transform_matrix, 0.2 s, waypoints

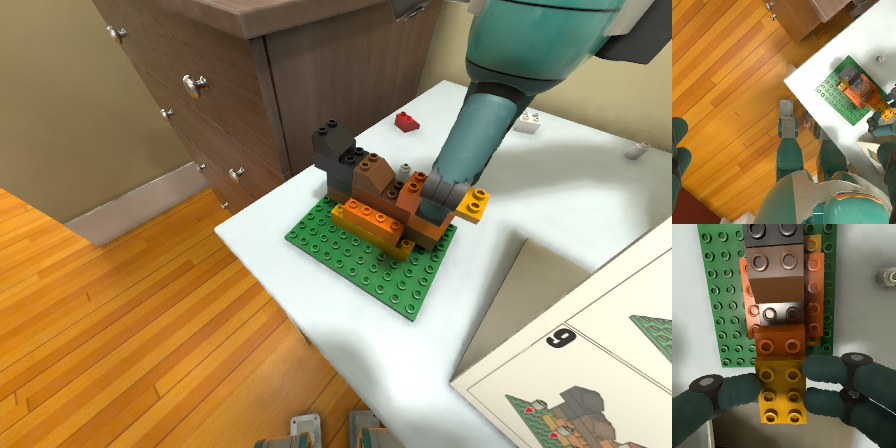R 307 -104 85, -6 5 -100, 78 -62 -8, 25, tips 0 -23 130, 12 19 130, -12 19 130. L 349 132 388, 0 0 -100, 0 -100 0, 126, tips 0 75 145, 12 -74 147, -12 -74 147. Base. Head -4 54. Camera 180 -5 223, 59 -4 -81, -7 -100 0
right matrix: 0.624 0.779 -0.060 0.307 0.781 -0.622 0.049 -0.104 0.001 -0.078 -0.997 0.085; gripper: 0.025; thumb: 0.000 -0.023 0.130; index: 0.012 0.019 0.130; middle: -0.012 0.019 0.130
left matrix: 1.000 0.000 0.000 0.349 0.000 -1.000 0.002 0.132 0.000 -0.002 -1.000 0.388; gripper: 0.126; thumb: 0.000 0.075 0.145; index: 0.012 -0.074 0.147; middle: -0.012 -0.074 0.147
base: 0.000 0.000 0.000
head: -0.065 0.944

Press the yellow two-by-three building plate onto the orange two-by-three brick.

right matrix: 0.624 0.779 -0.059 0.307 0.781 -0.622 0.048 -0.104 0.001 -0.076 -0.997 0.084; gripper: 0.010; thumb: 0.000 -0.013 0.125; index: 0.012 0.010 0.126; middle: -0.012 0.011 0.126
left matrix: 1.000 0.000 0.000 0.349 0.000 -1.000 0.003 0.132 0.000 -0.003 -1.000 0.388
head: -0.067 0.943
